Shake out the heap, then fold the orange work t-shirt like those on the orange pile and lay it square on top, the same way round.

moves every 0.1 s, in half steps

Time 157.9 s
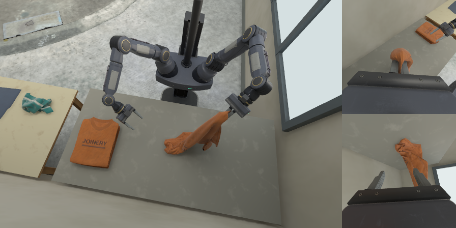C568 R453752335568562460552498586080e432679425 L562687319439564454442504581004e608657424

R517466531494494487500 L475394530489494514500
R519466530494494487500 L478390529489494514500
R518468529493494489500 L478394529491494515500
R522468529493494489500 L480394530491494515500
R523470532493494489500 L480392530489494514500
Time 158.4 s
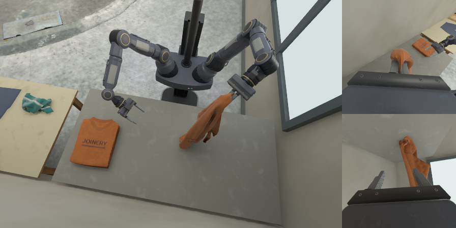C568 R457744343576552460547498588080e431675432 L556659327434552445437503578004e609655431

R523470532493494489500 L482392531489494514500
R526472531493494489500 L482390531488492516500
R526472531494494487500 L484390530488492516500
R527472532494494487500 L484388530489494514500
R530474532493494489500 L487388530489494514500
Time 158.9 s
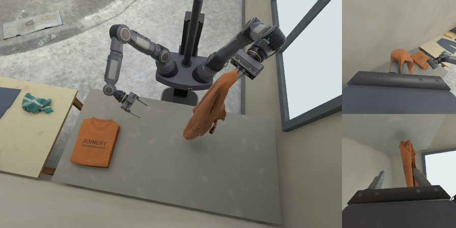C568 R464737350583541462543499590080e432672438 L551631334432538437433502574004e608655432

R532476533493494489500 L489390531489494514500
R532478533493494489500 L492394530489494514500
R528482528494494490500 L495410525490494513500
R519488518497496493500 L497438517494496510500
R511492509498498496500 L498468511
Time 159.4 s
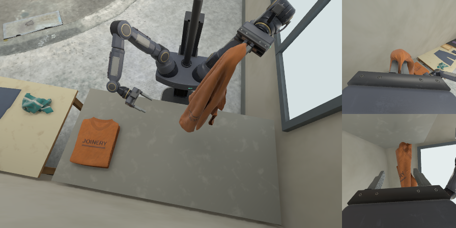C568 R470732357588531464538500592080e433670442 L549608340432525431429500571004e603654427

hold
hold
L503498502
hold
hold
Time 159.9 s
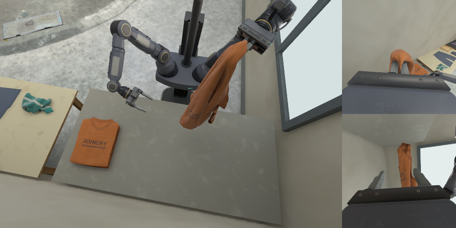C568 R471732357588530464538500592080e433670442 L549606340431524431429500571004e602654426

hold
hold
hold
hold
hold
